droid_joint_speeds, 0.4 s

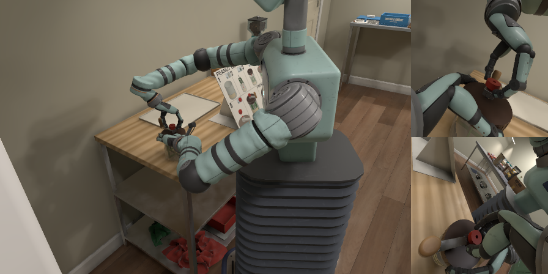R joints 66 44 -65 78 157 -139 -77, 426 -205 149, 0 0 -100, -100 2 0, 32, tips 13 17 104, 21 61 105, 5 62 105. L joints 55 12 -84 81 141 37 -22, 426 -200 104, 0 -93 -37, -100 0 -1, 81, tips 13 17 99, 18 -92 102, 4 -92 104. Torso joints 317. Base. Camera 185 884 779, 8 -84 -53, -100 -7 -4

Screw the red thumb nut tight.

[0.00, 0.00, 0.00, -0.01, 0.00, -0.01, 0.00, 0.67, 0.000, 0.007, 0.003, -0.002, -0.010, 0.000, 0.000, -0.010, 0.000, 0.00, 0.00, 0.00, 0.00, 0.00, 0.00, 0.00, 0.00, 0.000, 0.000, 0.000, 0.000, 0.000, 0.000, 0.000, 0.000, 0.000, 0.000, 0.000, 0.000, 0.000]
